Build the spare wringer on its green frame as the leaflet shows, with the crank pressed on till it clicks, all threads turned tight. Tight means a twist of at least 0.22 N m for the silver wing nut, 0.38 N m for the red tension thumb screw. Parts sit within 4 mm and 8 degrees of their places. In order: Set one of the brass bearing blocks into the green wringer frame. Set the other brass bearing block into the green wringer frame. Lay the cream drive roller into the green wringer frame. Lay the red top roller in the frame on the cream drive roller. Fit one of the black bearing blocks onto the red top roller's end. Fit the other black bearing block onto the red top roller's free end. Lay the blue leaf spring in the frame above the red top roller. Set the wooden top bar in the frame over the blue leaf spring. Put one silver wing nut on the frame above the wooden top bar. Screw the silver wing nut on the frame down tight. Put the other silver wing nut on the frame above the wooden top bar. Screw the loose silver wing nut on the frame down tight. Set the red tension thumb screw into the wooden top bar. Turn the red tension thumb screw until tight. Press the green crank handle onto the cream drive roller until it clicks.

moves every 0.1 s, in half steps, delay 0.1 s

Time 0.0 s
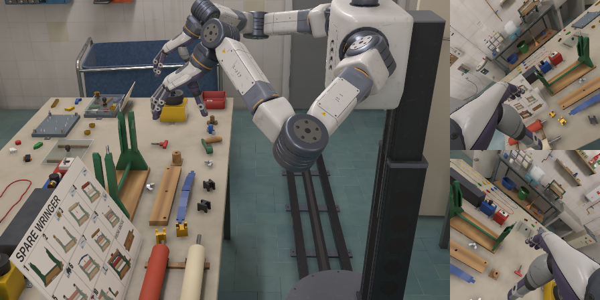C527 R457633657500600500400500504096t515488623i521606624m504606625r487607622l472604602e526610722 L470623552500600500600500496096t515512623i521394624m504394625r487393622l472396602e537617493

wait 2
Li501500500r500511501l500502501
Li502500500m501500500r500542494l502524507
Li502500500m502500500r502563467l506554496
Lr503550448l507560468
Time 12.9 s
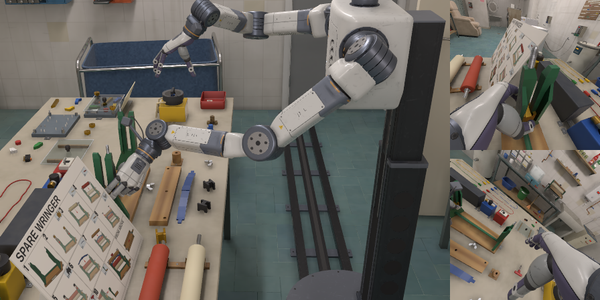C527 R457633657500600500400500504096t515488623i521606624m504606625r487607622l472604602e526610722 L413691569430571505503497600039t515480624i524426625m507426625r490458557l478459552e523650561

Lt500504500r500501504l501502506
hold
Lr500500502l500500503
Lr500500502l500500502
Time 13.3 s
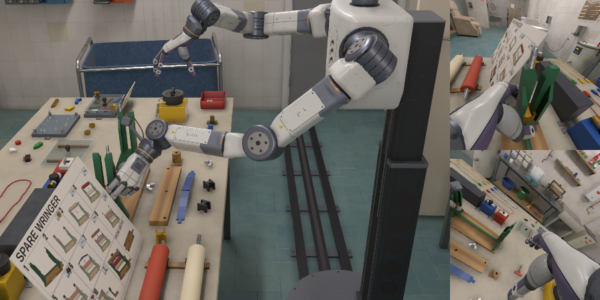C527 R457633657500600500400500504096t515488623i521606624m504606625r487607622l472604602e526610722 L413691569430571505503497600052t515487624i524420625m507419625r490460562l479461557e523650561

Lr500500502
Lr500500502
Lr500500502
L511494501r500500502e505506487
L529482501
L550468499
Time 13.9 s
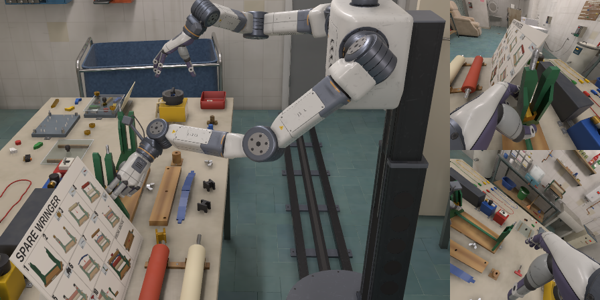C527 R457633657500600500400500504096t515488623i521606624m504606625r487607622l472604602e526610722 L414690569430571505503497600052t515487624i524420625m507419625r490460566l478461559e524651560

L568456499
L573452495497504501500
L571450485494508499500
L557452469486516497500
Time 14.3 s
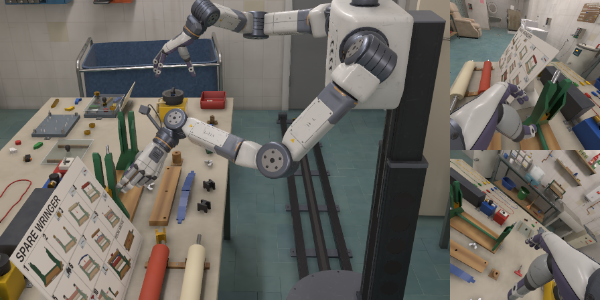C527 R457633657500600500400500504096t515488623i521606624m504606625r487607622l472604602e526610722 L428681569430571505505498600052t515487624i524420625m507419625r490460566l478461559e532659552

L538458457479524496500e526506424
L525460448477528497500e522496414
L521462446475530496500e522490414
L521462446475530496500e524486415
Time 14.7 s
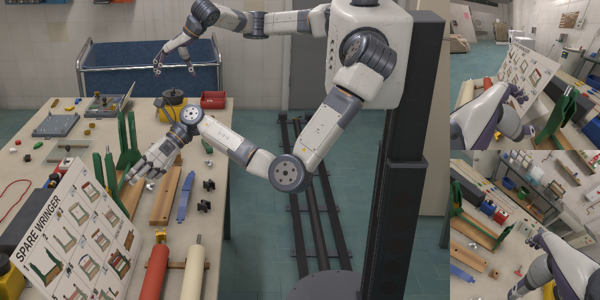C527 R457633657500600500400500504096t515488623i521606624m504606625r487607622l472604602e526610722 L436672560433574506522512597052t515487624i524420625m507419625r490460566l478461559e539661538

L522462448475530496500e526480416
L522462448476530494500e528474415
L523460447476530494500e528466415
L523462447477528497500e530462416
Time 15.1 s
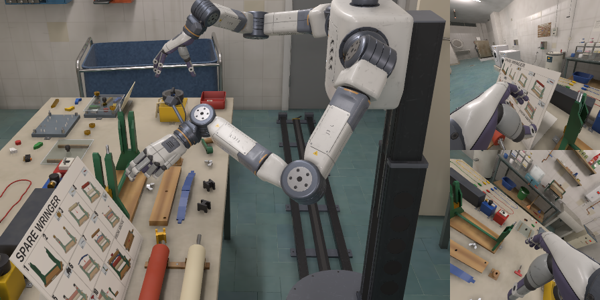C527 R457633657500600500400500504096t515488623i521606624m504606625r487607622l472604602e526610722 L440665550436577507540525588052t515487624i524420625m507419625r490460566l478461559e545657520

L523462447477530497500
L522462448475530496500
L522460448475530496500
L522462448476530494500
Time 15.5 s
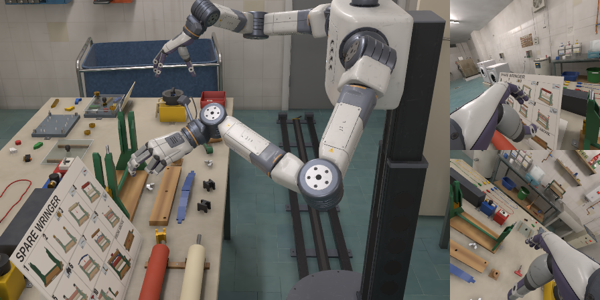C527 R457633657500600500400500504096t515488623i521606624m504606625r487607622l472604602e526610722 L446656538441580506560539569052t515487624i524420625m507419625r490460566l478461559e552648503

L523462447476530494500
L522460448475530496500
L522462448477530497500
L522462448478530495500e548400437
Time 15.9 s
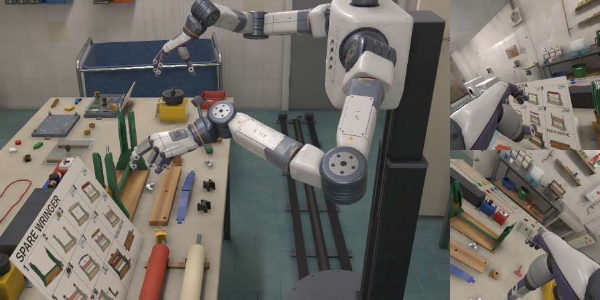C527 R457633657500600500400500504096t515488623i521606624m504606625r487607622l472604602e526610722 L451648527445583504574547547052t515487624i524420625m507419625r490460566l478461559e560634488

L523462447476530494500
L523460447475530496500
L524462449475530496500
L521466455479526496500
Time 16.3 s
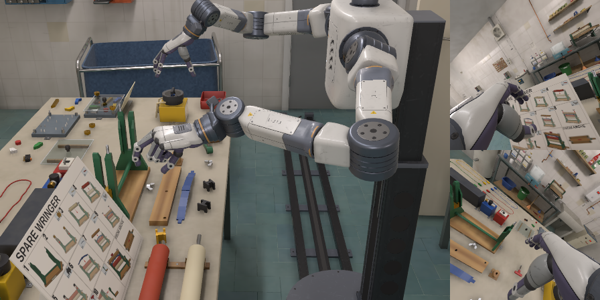C527 R457633657500600500400500504096t515488623i521606624m504606625r487607622l472604602e526610722 L456640516448585500584551521052t515487624i524420625m507419625r490460566l478461559e570613477

L518472462484520496500
L510482476488514498500
L504492488
hold
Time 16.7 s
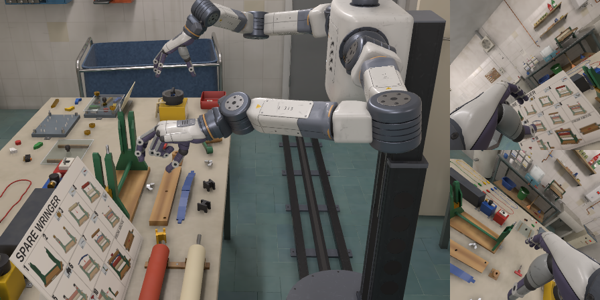C527 R457633657500600500400500504096t515488623i521606624m504606625r487607622l472604602e526610722 L459635510450586497586550504052t515487624i524420625m507419625r490460566l478461559e577597473

hold
hold
B500500501
B500500508
B500500520
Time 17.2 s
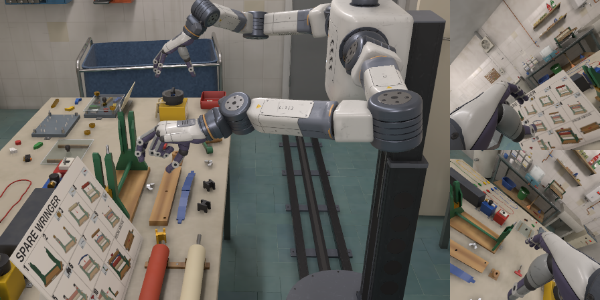C527 R457633656500600500400500504096t515488623i521606624m504606625r487607622l472604602e526610722 L459635509450586497586550504052t515487624i524420625m507419625r490460566l478461559e578596473

B500500535
B500500549
B500500560
B500500567
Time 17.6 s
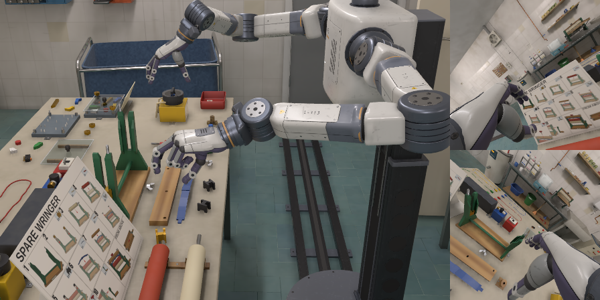C527 R453633639500600500400500492096t515488623i521606624m504606625r487607622l472604602e516610714 L472635493450586491585550514052t515487624i524420625m507419625r490460566l478461559e591596471

B500500573
B500500574
B500500571
B500500566
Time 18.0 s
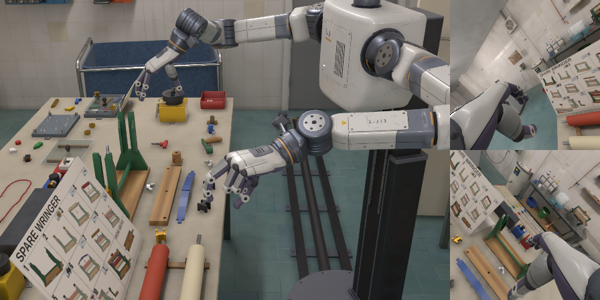C527 R451633609500600500404500474096t515488623i521606624m504606625r487607622l472604602e497610692 L497635469453586482581550530052t515487624i524420625m507419625r490460566l478461559e622596471

B500500560
B500500549
B500500536
B500500522
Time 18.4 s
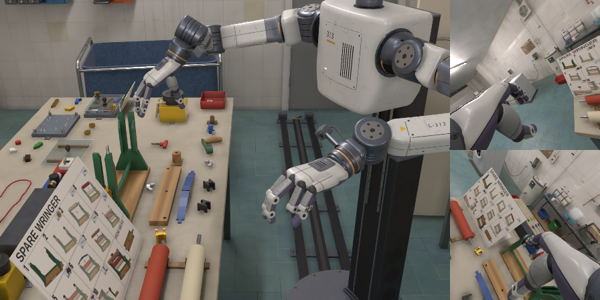C527 R454633581500600500410500457096t515488623i521606624m504606625r487607622l472604602e484610671 L525635452456586474574551544052t515487624i524420625m507419625r490460566l478461559e647596476

hold
hold
B500500500
hold
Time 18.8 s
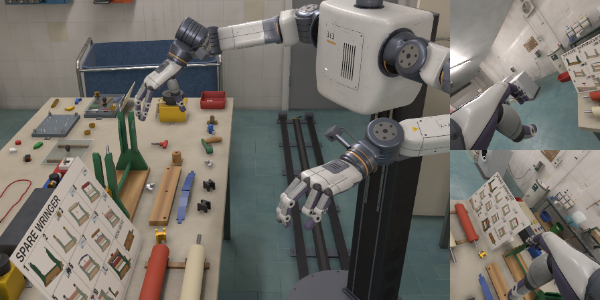C527 R455633575500600500411500453096t515488623i521606624m504606625r487607622l472604602e482610666 L531635449458586473573550547052t515487624i524420625m507419625r490460566l478461559e652596478

Ri501500500r500487501l500497502
Ri502500500m501500500r500460494l502476507
Ri502500500m502500500r502440468l506444494
Rm502500500r503450451l507440465
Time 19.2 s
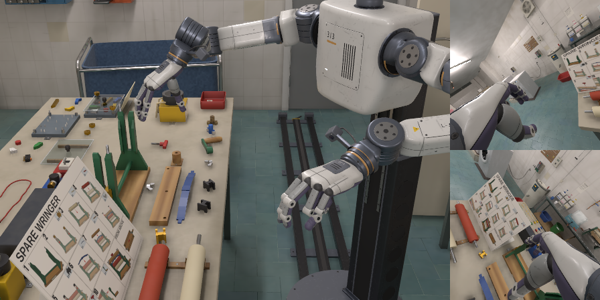C527 R455633575500600500412500453096t515488623i523605624m505606625r487576619l473588609e482610666 L532635449458586472572550547052t515487624i524420625m507419625r490460566l478461559e652596478

Rr503477455l504464454
Rl501492468
Rl500501486
Rt500502501i500497501m500498500r500500497l501501494
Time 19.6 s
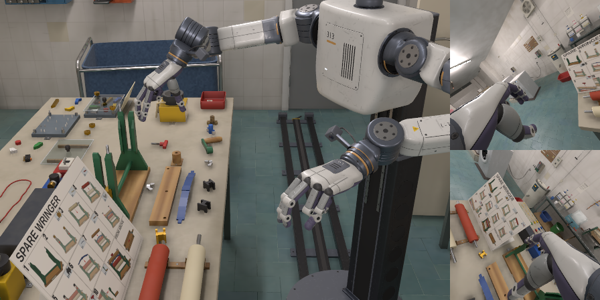C527 R455633575500600500412500453096t515488623i523606624m506606625r490540569l478539564e482610666 L531635449458586472572550547052t515487624i524420625m507419625r490460566l478461559e652596478

R499510488495500497500t500512501i500485501m500488500
R499522472487498495500t500511501
R497540453477496492500t500513501i501489500m500488500
R496550442471496491500t500512500i501490500m500488500
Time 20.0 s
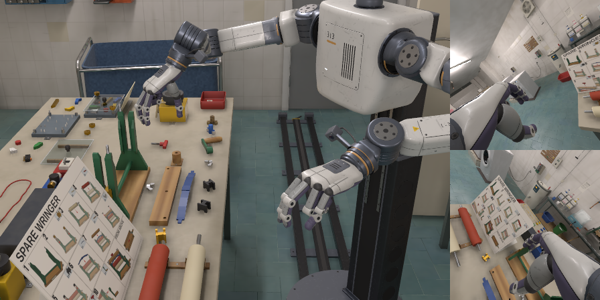C527 R455636571502600494412499452079t515499624i523591626m506595625r490540567l479539559e483612666 L532635449458586472572550547052t515487624i524420625m507419625r490460566l478461559e652596478

R497562437467496490500t500512500i500489500m500488500
R496566439465498489500t500511500i500489500m500488500
R495574448464502486500t500502500i500500499m500499500
R494580454464506486500t501515498i499494499m500493498r500501498l500500499
